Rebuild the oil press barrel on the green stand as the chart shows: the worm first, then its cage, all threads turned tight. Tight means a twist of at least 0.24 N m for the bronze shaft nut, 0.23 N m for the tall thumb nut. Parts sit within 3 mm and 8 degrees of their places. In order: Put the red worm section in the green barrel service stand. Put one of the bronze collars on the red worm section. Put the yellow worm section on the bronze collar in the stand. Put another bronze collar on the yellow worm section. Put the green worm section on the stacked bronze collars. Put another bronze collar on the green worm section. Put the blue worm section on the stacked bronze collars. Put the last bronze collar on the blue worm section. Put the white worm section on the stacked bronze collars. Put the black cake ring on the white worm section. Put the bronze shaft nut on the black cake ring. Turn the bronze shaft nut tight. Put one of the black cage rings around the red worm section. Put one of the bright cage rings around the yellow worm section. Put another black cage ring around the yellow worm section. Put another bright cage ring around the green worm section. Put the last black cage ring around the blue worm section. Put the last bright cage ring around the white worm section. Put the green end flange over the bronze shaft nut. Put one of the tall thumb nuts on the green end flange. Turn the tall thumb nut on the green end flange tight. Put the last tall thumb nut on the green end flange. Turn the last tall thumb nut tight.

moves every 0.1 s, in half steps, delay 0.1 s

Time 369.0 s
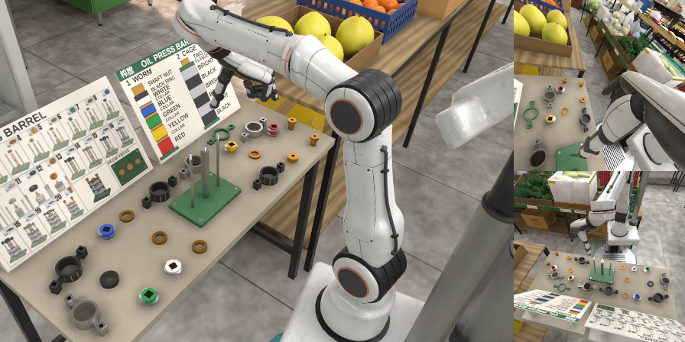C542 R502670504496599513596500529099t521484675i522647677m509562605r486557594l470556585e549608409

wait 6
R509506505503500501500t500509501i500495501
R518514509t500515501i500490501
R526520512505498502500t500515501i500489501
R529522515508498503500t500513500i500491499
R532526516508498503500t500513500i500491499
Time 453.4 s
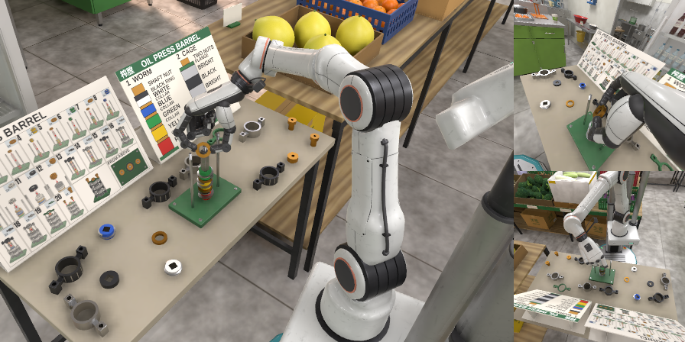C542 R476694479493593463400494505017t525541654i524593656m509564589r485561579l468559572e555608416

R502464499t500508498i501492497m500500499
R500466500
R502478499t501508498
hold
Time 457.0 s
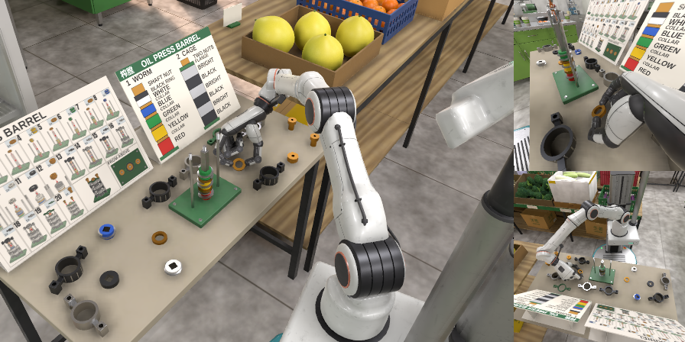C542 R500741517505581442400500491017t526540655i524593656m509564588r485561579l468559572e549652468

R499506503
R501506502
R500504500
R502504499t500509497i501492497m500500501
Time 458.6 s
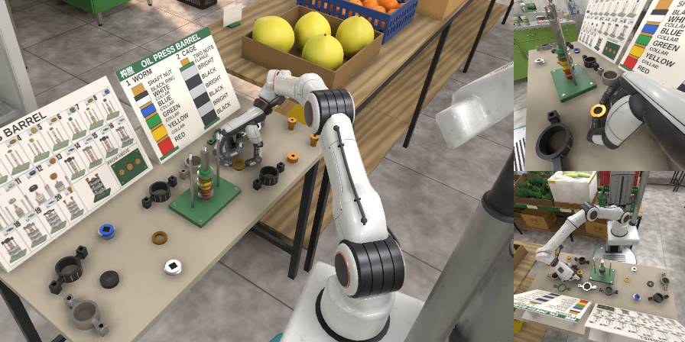C542 R500742518505581442400500491021t527537654i524595655m509564589r485561579l468559572e549653469

Rt496492502i499509502m500499508r501497508l501498505
Rt495493501m500500509r500498505l502497508
Rt495494500i499504502m500499508r500498509l501499505
Rt495495500m500499507r500499507l500501504
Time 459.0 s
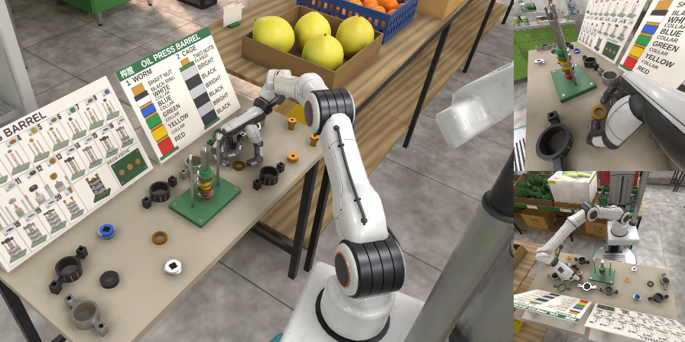C542 R500742518505581442400500491029t525532655i524602656m509563600r486558586l469556580e549653469

Ri499503502r500499506l500500503
Rl501499503
Ri499502502l501499503
R501498497t497498501l501499502
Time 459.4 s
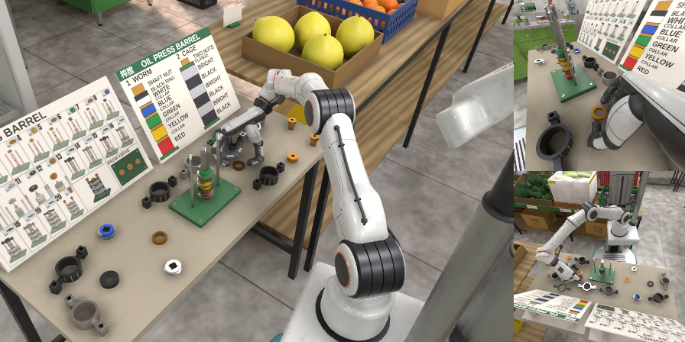C542 R500742518505581442400500491031t523530654i523602656m509562605r486557594l470556584e549653469

R503490497504500500500t497499501
R501484493516500501500i499501501
R502478490528500503500t501501500i500499500
R504476489533500505500t503503500i501497499
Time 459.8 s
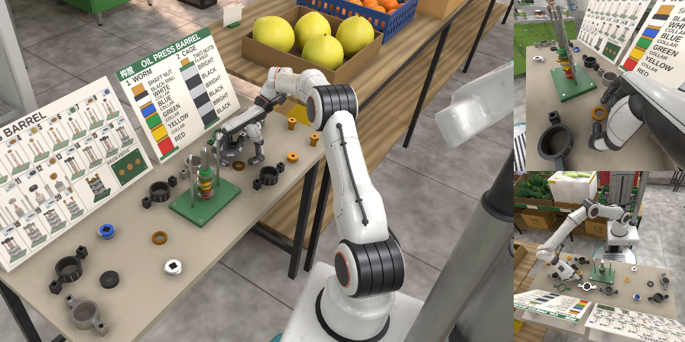C542 R500740518505587451400500491032t520529655i523604658m509562605r486557594l470556585e550644464

R507478490533500505500t503503499
R508482490532500503500
R508484490529500502500i500500499
R506490493519500502500
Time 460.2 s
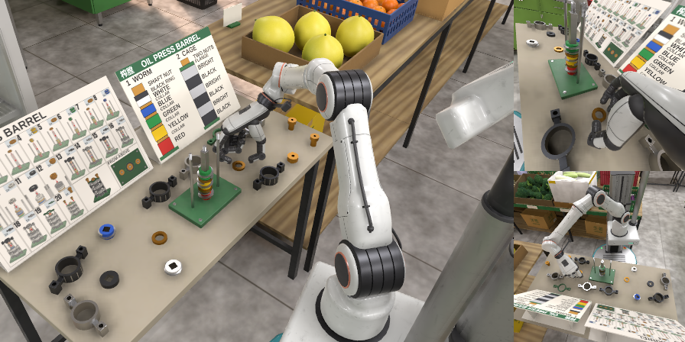C542 R501737517503596473400500491028t523532654i524601657m509562605r486557594l470555585e552630452

R503494497508498503500
R502498499503498501500
hold
R501498497
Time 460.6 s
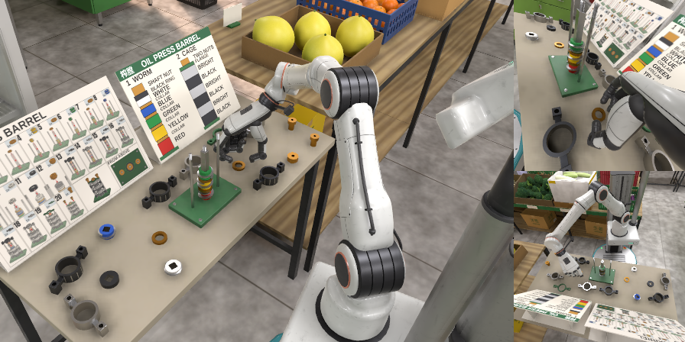C542 R502736517502597476400500490028t523532654i523602656m509562605r486557594l470555585e553628451

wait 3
R494510501
R488522503
R490526502
R496520502
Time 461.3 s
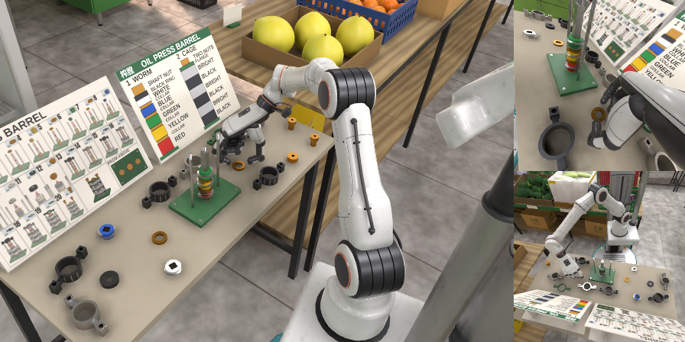C542 R500739518502597476400500490028t523532654i523602656m509562605r486557594l470555585e552629452

R499516498
R499512498
hold
hold
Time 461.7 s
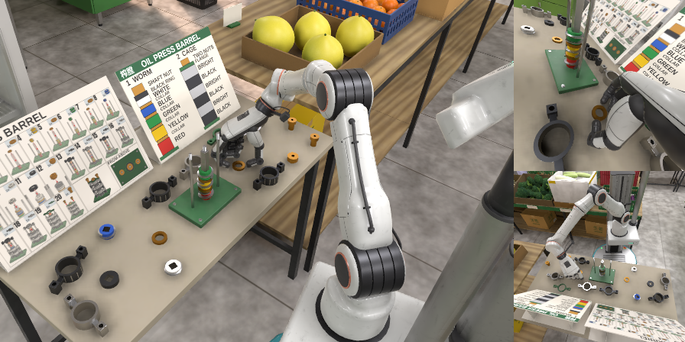C542 R500742518502597476400500490028t524532654i524601656m509562605r486557594l470555585e551631454

Rt500505501i500497501
Rt500507501i500495501
hold
R501504497i500495500
Rt500502500i501495500
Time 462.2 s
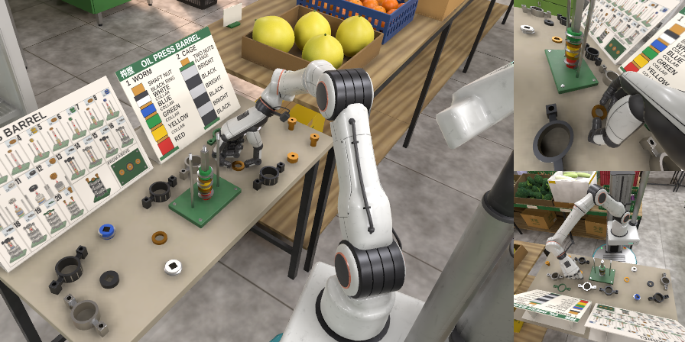C542 R499742518502597476400500490019t524539654i524596656m509562605r486557594l470555585e551631453

Ri501495500
Rt499497500i500500501l500500499
Rt500503498i501495498m500500498r500501498l500500498
Rt500510497i501490496m500499495r500500496l501500496
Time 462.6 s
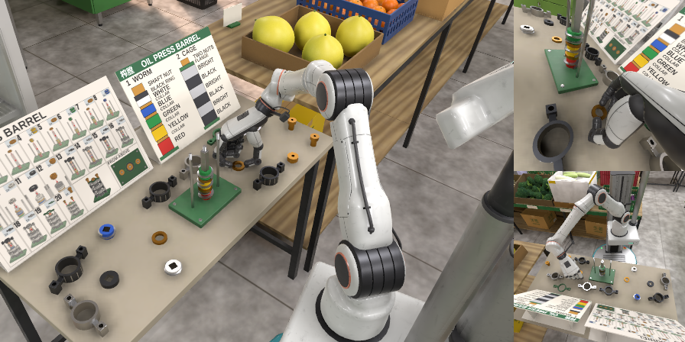C542 R499742518502597476400500490018t524538654i525593656m509562605r486557593l469556584e551631454

Rt501515495i502486494r500500496l501501496
Rm500500495r500500496l501501496
Rt502516495i503485494m500500495r500500496l501501496
Rm500500496r500501496
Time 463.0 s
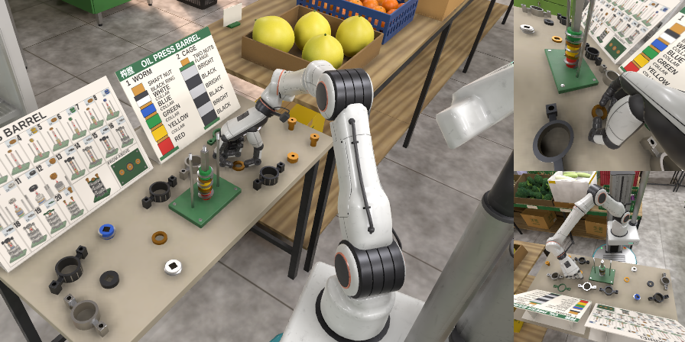C542 R500743518502597476400500490016t524539653i525592655m509561598r486557588l470557579e551631454

Rm500500496r500501496l500501497
R501500497m500500496r500501496l500501497
R501494497m500500496r500501496l500501497
R500484496m500501497r500501497l500501497
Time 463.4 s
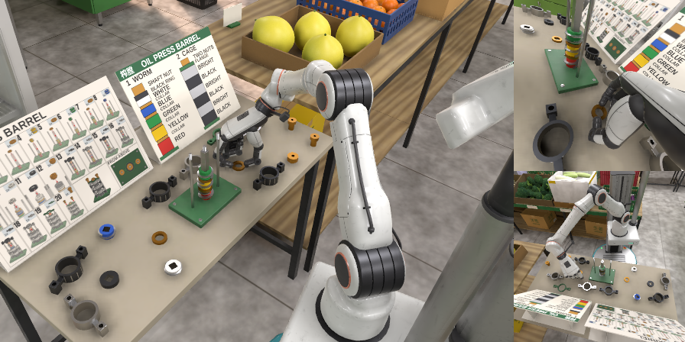C542 R500742518502597476400500490016t524540654i525592656m509561592r486558582l470558575e551631453

R500472496t501514495i501487495m500501497r499501497
R501462497500502500500t501510497i501492497m500502498r499502498l500501498
R500450496t501507497i501494498m500502498
R498436492500502500500r500502499
